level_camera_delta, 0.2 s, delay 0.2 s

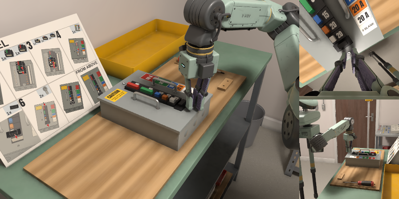R 121 435 627, 0 100 0, 93 0 38, 13. Base. Camera 548, 0 56 83, 100 0 0

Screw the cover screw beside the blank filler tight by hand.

R504501502500423500487
